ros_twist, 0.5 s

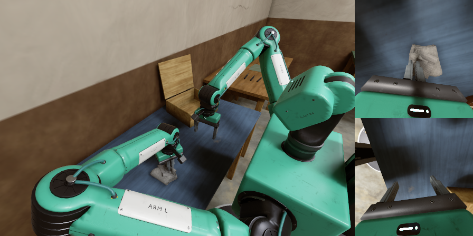R 386 -115 929, -1 1 -100, 100 4 -1, 87. L 443 95 842, -1 -2 -100, 44 90 -2, 7. Base. Camera 140 441 1473, 48 -64 -61, -81 -59 -1

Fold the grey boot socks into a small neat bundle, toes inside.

right_twist: {linear: {x: -0.003, y: -0.006, z: 0.001}, angular: {x: -0.01, y: 0.01, z: -0.53}}
right_gripper: {position: 0.097}
left_twist: {linear: {x: -0.008, y: -0.019, z: 0.032}, angular: {x: 0.03, y: 0.01, z: -0.02}}
left_gripper: {position: 0.033}
cmd_vel: {linear: {x: 0.000, y: 0.000}, angular: {z: 0.000}}
